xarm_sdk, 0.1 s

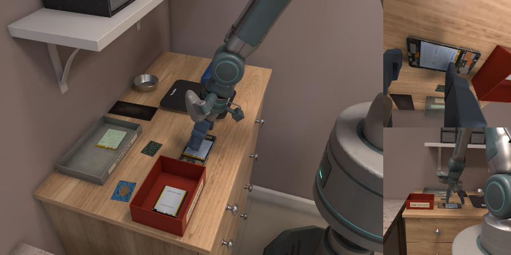R 514 158 885, 27 11 -96, 3 99 13, 80. Camera 303 772 1479, 26 -73 -64, -94 -34 0
arm.set_servo_cartesian([513.5, 158.0, 884.9, 172.3, 15.4, 175.9])
arm.set_gripper_position(758)

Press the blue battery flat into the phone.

arm.set_servo_cartesian([519.8, 137.7, 879.6, 172.3, 15.4, 175.9])
